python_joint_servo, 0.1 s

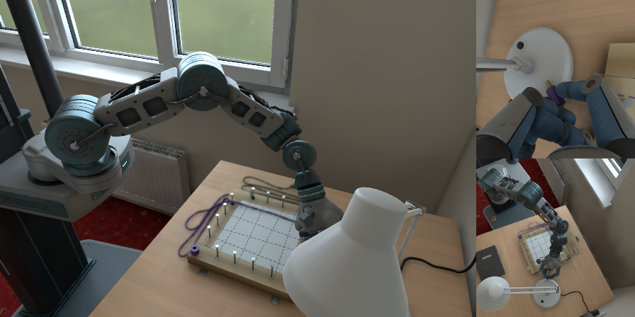R joints 21 -45 63 74 43 23 -129, 761 -53 51, 41 -51 -76, -47 59 -65, 0, tips 0 21 128, 14 0 156, 0 -19 96, -17 0 157. Torso joints 503. Base. Camera 670 -543 665, -21 79 -57, 97 25 0
arm.servo_j([0.368, -0.788, 1.104, 1.292, 0.757, 0.399, -2.252])
arm.gripper.move(0.000)
arm.move_thumb(0.000, 0.021, 0.128)
arm.move_index(0.014, 0.000, 0.156)
arm.move_middle(0.000, -0.019, 0.096)
arm.move_ring(-0.017, 0.000, 0.157)
torso.move(0.503)
base.move(0.000, 0.000, 0.000)

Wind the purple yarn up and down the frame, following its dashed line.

arm.servo_j([0.372, -0.809, 1.037, 1.335, 0.773, 0.427, -2.262])
arm.move_thumb(0.000, 0.029, 0.121)
arm.move_index(0.002, 0.000, 0.150)
arm.move_middle(0.000, -0.024, 0.096)
arm.move_ring(-0.004, 0.001, 0.150)
